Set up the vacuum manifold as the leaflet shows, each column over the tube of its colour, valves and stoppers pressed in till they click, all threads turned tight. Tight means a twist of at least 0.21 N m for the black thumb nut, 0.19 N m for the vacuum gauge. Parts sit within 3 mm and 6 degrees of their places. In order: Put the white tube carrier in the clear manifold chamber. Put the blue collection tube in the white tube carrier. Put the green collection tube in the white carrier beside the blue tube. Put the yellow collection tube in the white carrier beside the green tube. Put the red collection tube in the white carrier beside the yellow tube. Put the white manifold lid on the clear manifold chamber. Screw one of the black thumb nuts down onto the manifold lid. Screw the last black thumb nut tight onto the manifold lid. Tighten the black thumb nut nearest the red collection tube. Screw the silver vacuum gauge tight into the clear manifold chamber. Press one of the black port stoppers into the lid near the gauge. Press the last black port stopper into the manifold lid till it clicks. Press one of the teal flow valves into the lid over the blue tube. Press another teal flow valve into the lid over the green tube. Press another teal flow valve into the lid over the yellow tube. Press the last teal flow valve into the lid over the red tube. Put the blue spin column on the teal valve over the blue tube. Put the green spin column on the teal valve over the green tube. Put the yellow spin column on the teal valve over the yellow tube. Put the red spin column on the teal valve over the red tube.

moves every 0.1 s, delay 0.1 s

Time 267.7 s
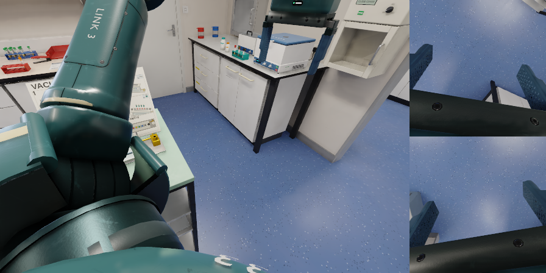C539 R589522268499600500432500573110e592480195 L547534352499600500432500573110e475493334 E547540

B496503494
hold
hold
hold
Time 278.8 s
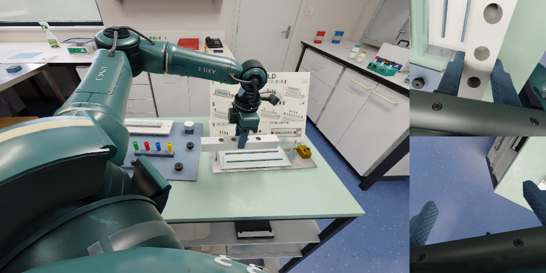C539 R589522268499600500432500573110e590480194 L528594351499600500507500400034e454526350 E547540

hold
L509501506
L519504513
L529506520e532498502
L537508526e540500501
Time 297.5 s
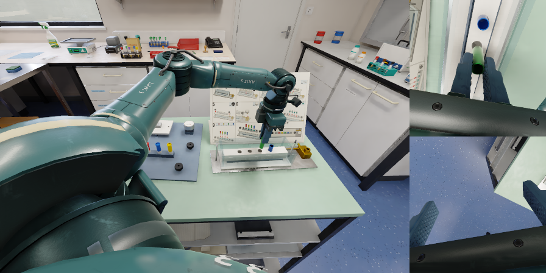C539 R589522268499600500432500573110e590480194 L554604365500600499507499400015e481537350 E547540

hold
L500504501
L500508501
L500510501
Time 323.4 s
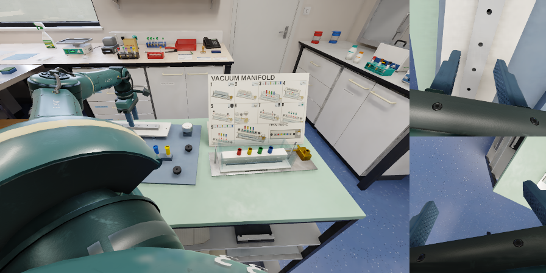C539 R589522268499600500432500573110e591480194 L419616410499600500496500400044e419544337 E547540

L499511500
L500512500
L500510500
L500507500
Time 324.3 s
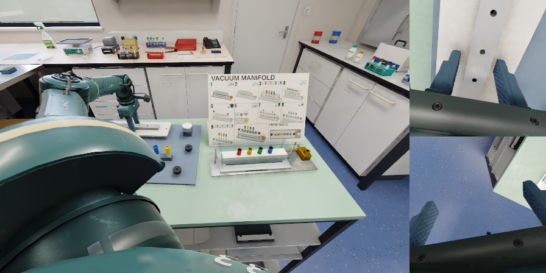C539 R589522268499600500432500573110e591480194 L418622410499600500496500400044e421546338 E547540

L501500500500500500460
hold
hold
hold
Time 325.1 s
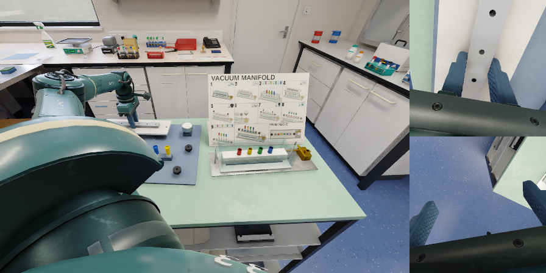C539 R589522268499600499432500573110e591480194 L420617408499600499496499400028e417543335 E547540

L521477467500499499500
L527476460
L532475453499499499500
L537478449499499500500e478496472
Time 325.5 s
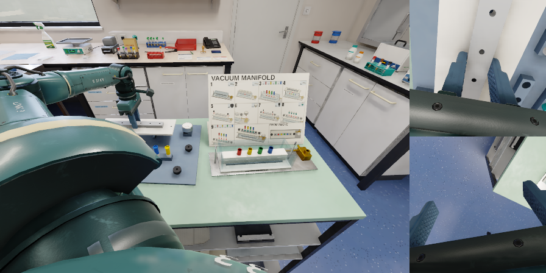C539 R589522268499600499432500573110e591480194 L431606391500600500498500400028e404538322 E547540

L540482450499498500500
L549485459
L557488471499499499500
L564490480499499499500
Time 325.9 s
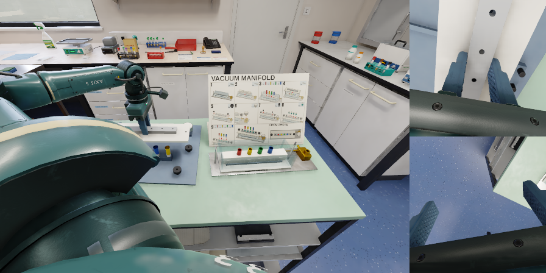C539 R589522268499600500432500573110e591480194 L449600374499600500500500400028e400538316 E547540

L565492484499499500500
L565495486
L565498486500499499500
L566499486
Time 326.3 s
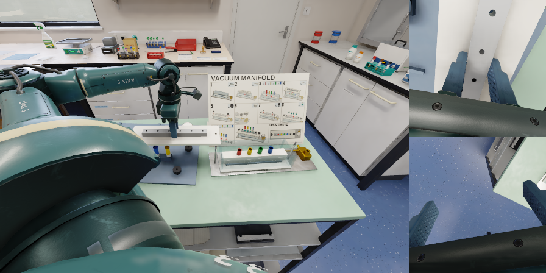C539 R589522268499600500432500573110e591480194 L477598367499600500501500400028e410540329 E547540

L566499486500499500500
L565499489500499500500
L565499492500499499500e555505527
L565499496500499499500
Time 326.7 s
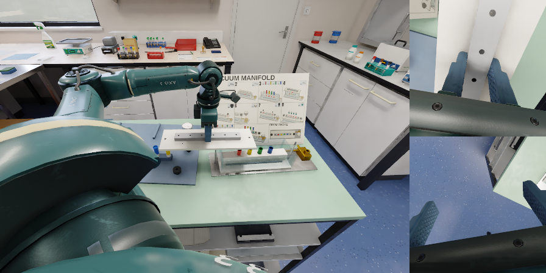C539 R589522268499600500432500573110e591480194 L510598361499600499504499400028e436545346 E547540

L567498499500499499500
L564499501500499500500
L561500503501499500500
L547504503
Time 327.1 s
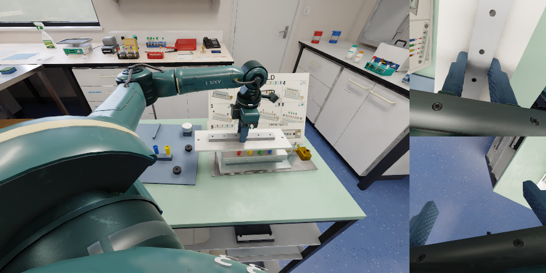C539 R589522268499600500432500573110e590480194 L535598362499600499505499400028e458546351 E547540

L531508502
L515506502500500499500
L505502501
hold
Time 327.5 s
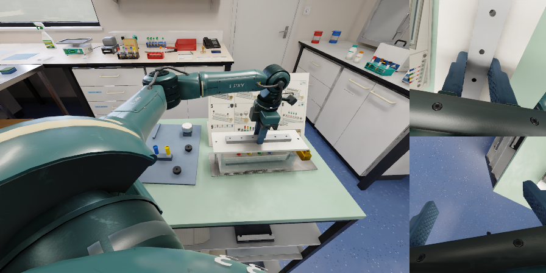C539 R589522268499600500432500573110e591480194 L548600362500600499506499400028e473548351 E547540

hold
L499501500500498500500
L498504500500497500500
L499504500
L500503500
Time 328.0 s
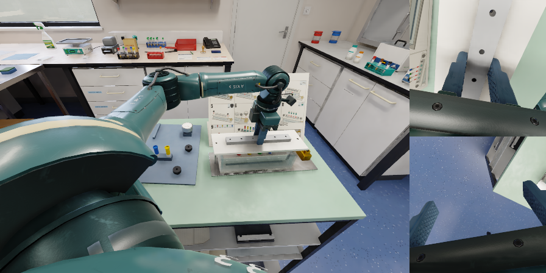C539 R589522268499600500432500573110e591480194 L547602362500600499509499400028e473549351 E547540

L500504499
L500505499
L500505500
L500506500
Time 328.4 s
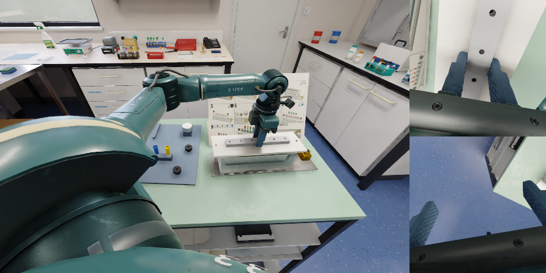C539 R589522268499600500432500573110e591480194 L547604362500600499508499400028e473549351 E547540

L500507500
L500507500
L500506500
L500504500
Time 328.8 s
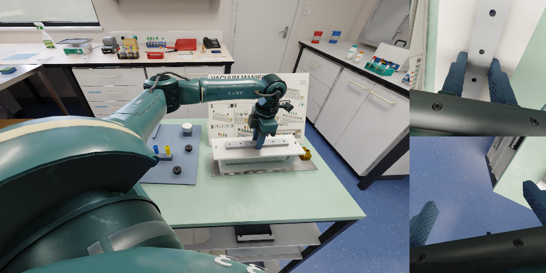C539 R589522268499600500432500573110e591480194 L547608362500600499508499400028e473551351 E547540

hold
hold
L499501500500500500518
hold
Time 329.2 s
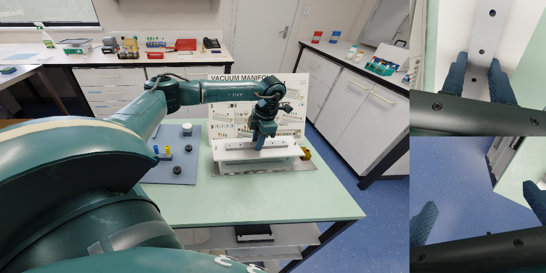C539 R589522268499600500432500573110e591480194 L547608362499600499508499400029e473551351 E547540

hold
hold
L500499500
L499489499
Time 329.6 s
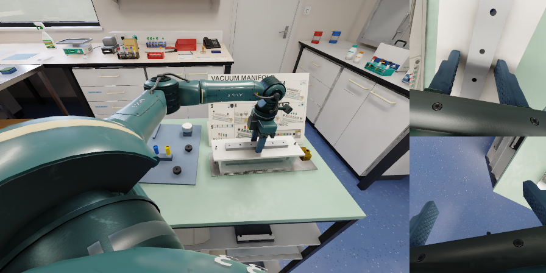C539 R589522268499600500432500573110e591480194 L547609362499600499508499400046e473551351 E547540

L495479499
L478480495500501500500
L459486492500502500500
L449493490500503500500
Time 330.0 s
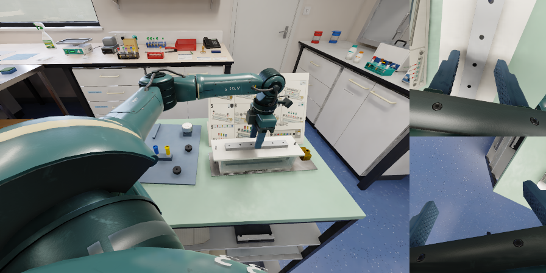C539 R589522268499600500432500573110e590480194 L540601361500600499507499400046e462548352 E547540

L447499489500503500500
L447501488500502500500
L447501488499502500500
L446504489499503501500
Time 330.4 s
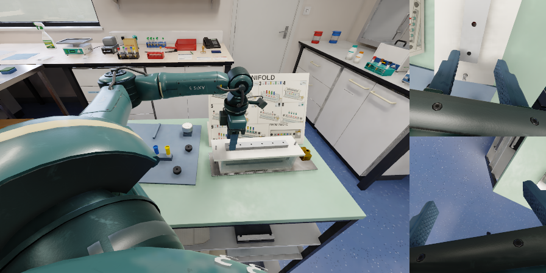C539 R589522268499600500432500573110e591480194 L520600357500600500504500400046e445547349 E547540

L447508489499503501500
L450516489500503500500
L452524490500502500500
L453527490499502500500
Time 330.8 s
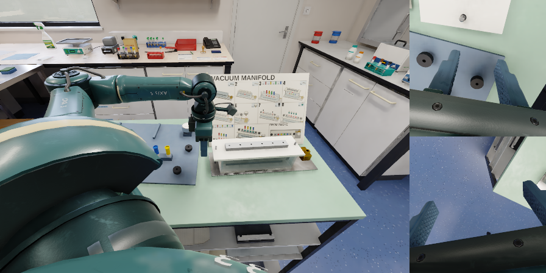C539 R589522268499600500432500573110e591480194 L494605351500600500499500400046e418543336 E547540

L456526491499502500500
L464521492500502501500
L475515494e485495485
L488508498500501500500e491500491
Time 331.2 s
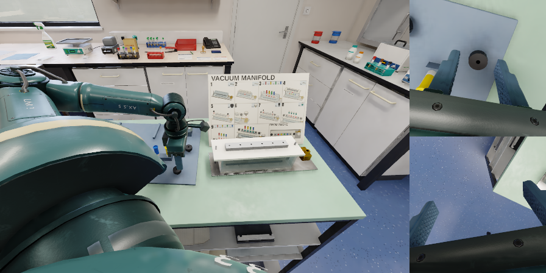C539 R589522268499600500432500573110e591480194 L477615347500600500496500400046e407538326 E547540

L496502500
hold
hold
L502506500
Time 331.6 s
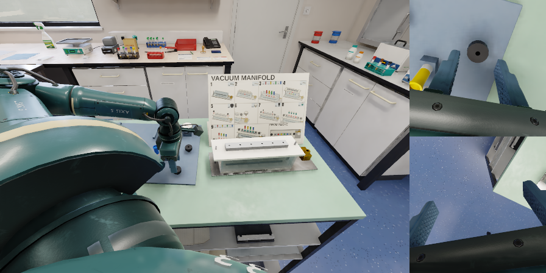C539 R589522268499600500432500573110e591480194 L475617347500600500496500400046e406539325 E547540

L503513500
L502516501
L500515500
L500512500
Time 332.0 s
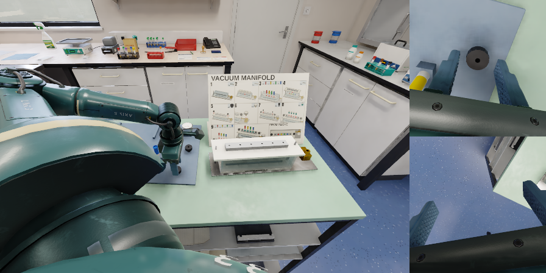C539 R589522268499600500432500573110e591480194 L475621347500600499496499400046e408539327 E547540

L500508500
hold
hold
hold
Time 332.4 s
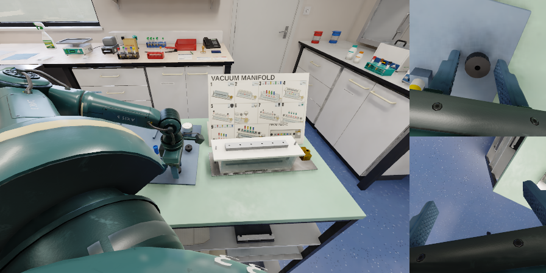C539 R589522268499600500432500573110e591480194 L475625347500600499496499400046e409540328 E547540

L500500500500500500460
L500500500500500500460
L500500500500500500460
L500500500500500500467
hold
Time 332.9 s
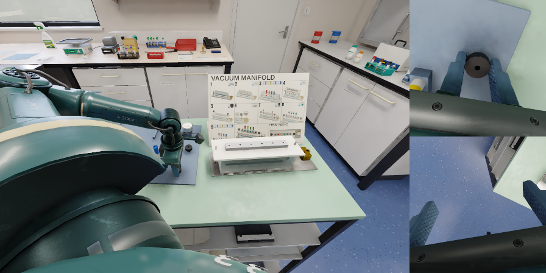C539 R589522268499600500432500573110e591480194 L475625347500600499496499400029e409540328 E547540

hold
L501495500500498500500
L502486501500495500500
L505481502500486500500
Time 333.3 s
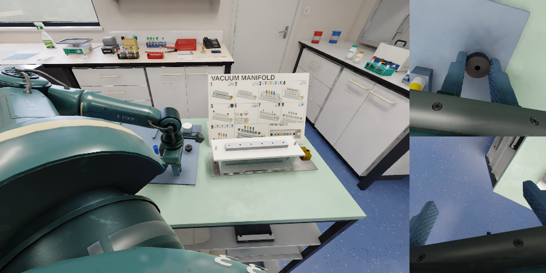C539 R589522268499600500432500573110e591480194 L476623347500600499498499400029e409540328 E547540

L510481504500472500500
L515483505500461500500
L517484506500456500500
L517483506500455500500
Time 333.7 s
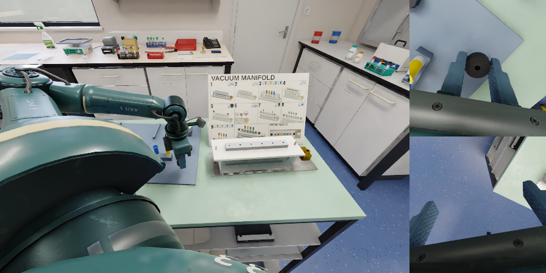C539 R589522268499600500432500573110e591480194 L482614349500600500551500414029e411540330 E547540

L517482506500454500500
L517483506500454500500
L517484506500455500500
L517483506500455500500
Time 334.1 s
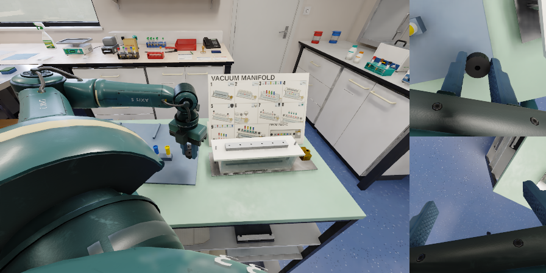C539 R589522268499600500432500573110e591480194 L489607352500600500594500467029e416542335 E547540

L517483506500454500500
L518484506500454500500
L519486507500454500500
L520488507500455500500e518500512
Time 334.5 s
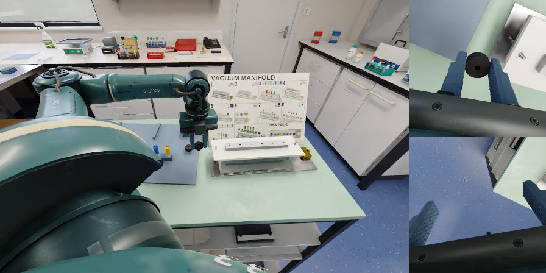C539 R589522268499600500432500573110e591480194 L496600354500600500596500527029e422543338 E547540

L521490507500454500500e520498513
L521492508500455500500
L521493508500457500500
L518494506500465500500
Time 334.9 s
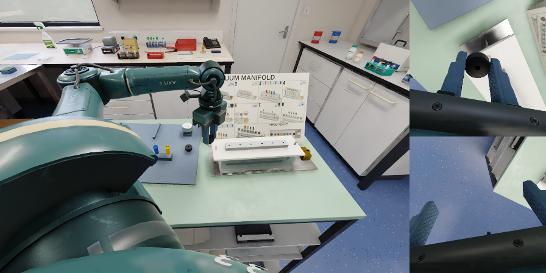C539 R589522268499600500432500573110e591480194 L505596358500600499557501582029e430544344 E547540

L513496504501474500500
L507498503501484500500
L503499501500493499500
hold
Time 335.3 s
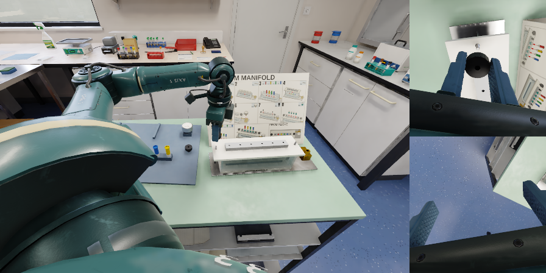C539 R589522268499600500432500573110e591480194 L510594360500600500525500597029e436544346 E547540

hold
L499507500
L498514501
L499516501
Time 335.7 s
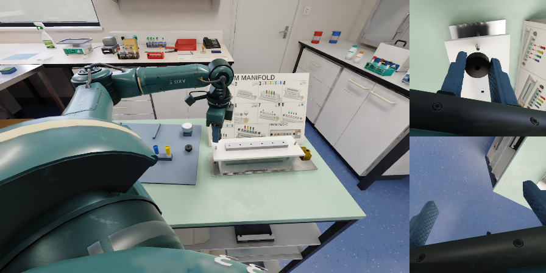C539 R589522268499600500432500573110e591480194 L510596360500600500525500597029e436544346 E547540

L500516500
L500512500
L500508500
L500507500
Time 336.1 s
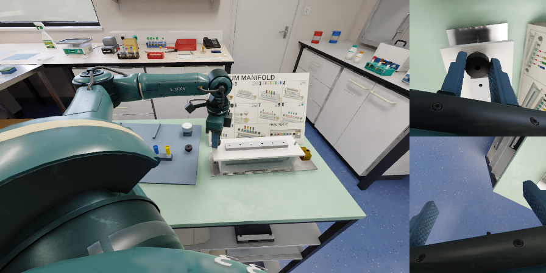C539 R589522268499600500432500573110e591480194 L510602360500600500525500597029e436546346 E547540

L500507500
L500505500
L500503500500504500500
L500502500500523500500
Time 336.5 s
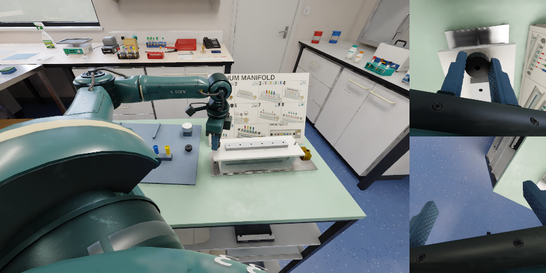C539 R589522268499600500432500573110e591480194 L510605360500600500528500596029e436547346 E547540

L500502500500543500500
L500502500500552500500
L500502500500554500500e502496501
L500502499500554500500
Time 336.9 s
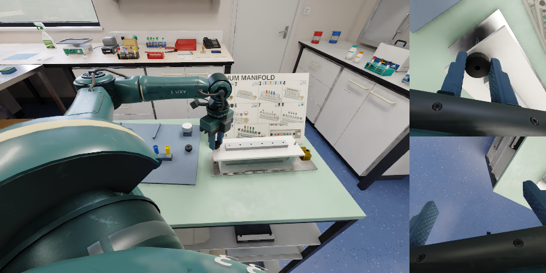C539 R589522268499600500432500573110e591480194 L510605360500600499578500562029e436547346 E547540

L500502499500553500500
L500502499500553500500
L500502499501553500500
L500502499501554500500
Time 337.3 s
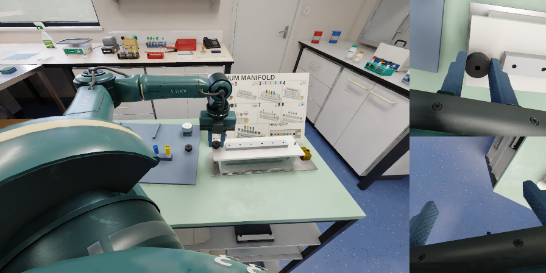C539 R589522268499600500432500573110e591480194 L510605360500600499599500487029e436546346 E547540

L499502499500553500500
L499502499500553501500
L499502499500553501500
L499502499500553500500
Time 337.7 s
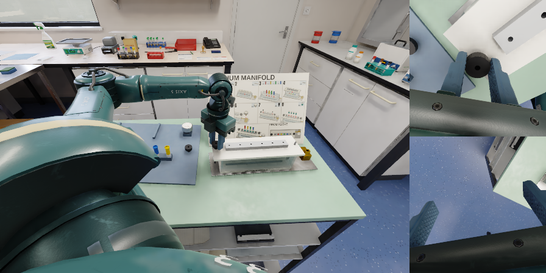C539 R589522268499600500432500573110e590480194 L510605360500600500552500414029e436546346 E547540

L499502499500554501500e499498500
L499502499500553501500
L498502499500552501500
L498502499500553501500
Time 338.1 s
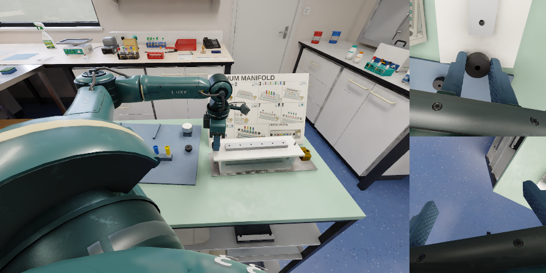C539 R589522268499600500432500573110e591480194 L511605360500600499484500401029e436546346 E547540

L498502500500553500500
L498502500500553500500
L498502500501552501500e499498500
L498502500501552500500
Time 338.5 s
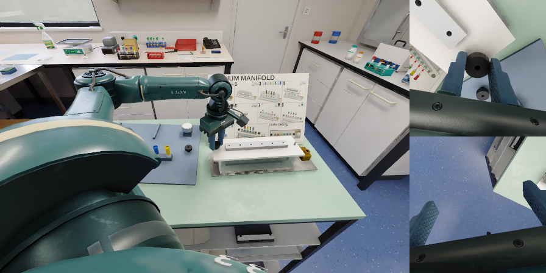C539 R589522268499600500432500573110e591480194 L510605359500600499413500452029e436546346 E547540

L498502500500553500500
L499502500500553500500
L499502501500552500500
L499502501500553500500e499498500
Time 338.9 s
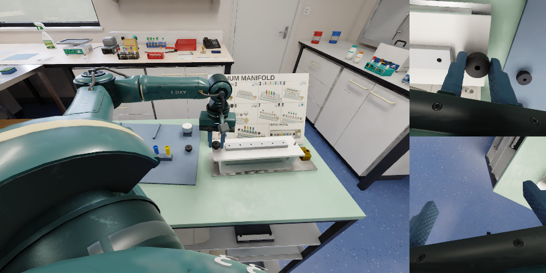C539 R589522268499600500432500573110e591480194 L510605359500600499402500520029e436546346 E547540

L499502501501552500500
L499502501501553500500
L499502501500549500500
L499502501500531501500
